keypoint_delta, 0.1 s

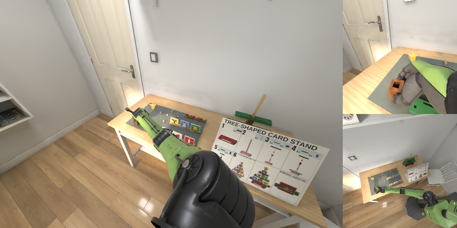R -278 602 693, -52 83 19, 34 0 94, 35, tips 15 21 124, 24 71 125, 7 71 125, -10 40 66. Base. Head -60 39. Camera 671, 0 63 78, 100 0 0

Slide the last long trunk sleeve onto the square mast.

R500500500502500504498500496t500499500i500497500m499500500r500500500 B500500500 E500500
